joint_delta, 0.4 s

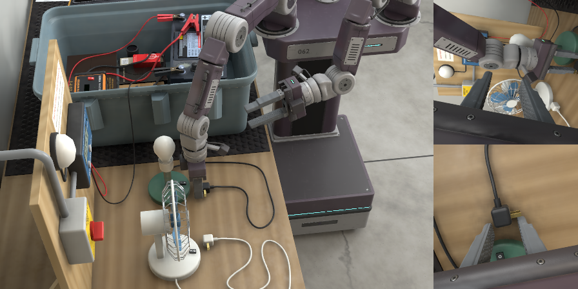R joints 37 74 69 0 36 52, 427 -467 632, 0 1 -100, 100 0 0, 40. L joints -41 58 103 141 64 -83, 404 -310 882, 23 -96 -18, 5 20 -98, 46. Torso joints 566. Camera 1589 -517 2036, -69 6 -72, 11 99 -2

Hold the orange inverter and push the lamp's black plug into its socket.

R497503503500492503500
